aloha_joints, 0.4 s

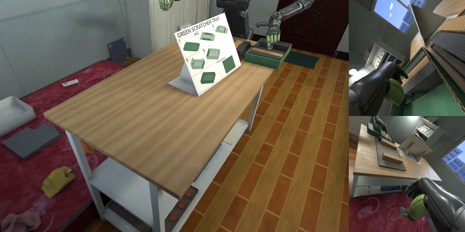R joints -6 56 32 109 94 -86 -38, 377 -398 927, 10 13 -99, 69 70 16, 36, tips 15 21 124, 21 72 125, 4 72 125, -12 73 122, -27 74 109. L joints 18 72 -39 109 0 -42 63, 522 428 831, 43 29 -86, -90 5 -43, 27, tips 15 -17 124, 15 -76 125, 7 -43 74, -10 -41 66, -22 -39 60. Torso joints 372. Base. Camera 1966 592 1384, -67 -39 -63, -50 87 0
[0.315, 1.261, -0.685, 1.895, 0.008, -0.730, 1.100, 0.28, 0.015, -0.017, 0.124, 0.015, -0.076, 0.125, 0.007, -0.043, 0.074, -0.010, -0.041, 0.066, -0.022, -0.039, 0.060, -0.109, 0.980, 0.559, 1.909, 1.637, -1.495, -0.658, 0.37, 0.015, 0.021, 0.124, 0.021, 0.072, 0.125, 0.004, 0.072, 0.125, -0.012, 0.073, 0.122, -0.027, 0.074, 0.109, 0.372, 0.000, 0.000, 0.000]

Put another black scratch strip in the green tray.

[0.428, 1.158, -0.714, 1.784, 0.074, -0.720, 0.969, 0.28, 0.015, -0.018, 0.124, 0.015, -0.076, 0.125, 0.007, -0.044, 0.074, -0.010, -0.041, 0.066, -0.021, -0.039, 0.059, -0.109, 0.980, 0.559, 1.909, 1.637, -1.495, -0.658, 0.38, 0.015, 0.020, 0.124, 0.021, 0.073, 0.125, 0.004, 0.072, 0.125, -0.012, 0.073, 0.122, -0.027, 0.074, 0.109, 0.372, 0.000, 0.000, 0.000]
